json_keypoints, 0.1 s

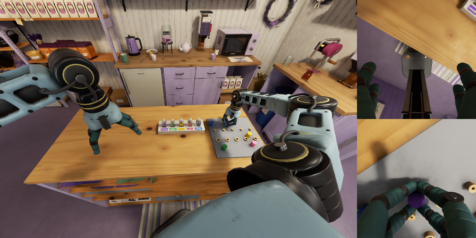R 372 -599 42, 0 0 -100, -87 -49 0, 0, tips 19 -6 132, 19 7 132, -19 8 132, -19 -8 131. L 409 8 313, 0 0 -100, 0 -100 0, 112, tips 19 66 131, 19 -66 131, -19 -66 131, -19 66 131. Head -33 47. Camera 111 -37 637, 57 -37 -73, -54 -84 0
{"right": {"points": [371.6, -599.3, 162.3, 380.3, -594.3, 42.3, 362.9, -604.1, 42.3], "thumb": [18.9, -6.5, 131.6], "index": [18.6, 7.1, 132.4], "middle": [-18.6, 8.1, 131.6], "ring": [-18.6, -7.9, 131.2]}, "left": {"points": [408.4, 8.2, 432.9, 408.8, -57.6, 312.9, 408.7, 74.1, 312.9], "thumb": [18.6, 66.1, 131.0], "index": [18.6, -66.1, 131.0], "middle": [-18.6, -66.1, 131.0], "ring": [-18.6, 66.1, 131.0]}, "head": [-0.575, 0.821]}

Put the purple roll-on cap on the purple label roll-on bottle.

{"right": {"points": [371.8, -598.9, 172.5, 380.0, -594.8, 52.4, 362.6, -604.7, 52.5], "thumb": [19.0, -0.4, 128.6], "index": [18.6, -2.9, 127.4], "middle": [-18.6, -1.9, 127.6], "ring": [-18.6, -1.9, 128.2]}, "left": {"points": [408.4, 7.9, 432.9, 408.9, -57.8, 312.8, 408.6, 73.9, 313.0]}}
